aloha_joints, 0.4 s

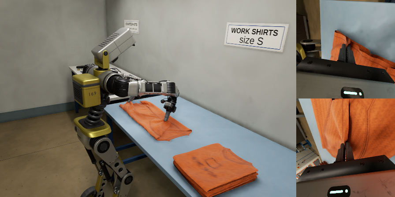R joints 84 16 -113 57 -69 99 -71, 441 -170 44, -54 -19 -82, 78 28 -57, 4. L joints 74 31 -95 52 97 -110 -76, 432 297 42, -64 8 -77, 76 -10 -64, 3. Torso joints 418. Base. Camera -541 -1208 724, 58 74 -34, 79 -61 2
[1.291, 0.549, -1.660, 0.905, 1.690, -1.916, -1.323, 0.02, 1.458, 0.281, -1.971, 0.994, -1.212, 1.719, -1.237, 0.04, 0.418, 0.000, 0.000, 0.000]

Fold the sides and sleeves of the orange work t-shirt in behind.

[1.296, 0.565, -1.651, 0.932, 1.676, -1.882, -1.313, 0.00, 1.461, 0.282, -1.970, 0.996, -1.228, 1.698, -1.243, 0.03, 0.418, 0.000, 0.000, 0.000]
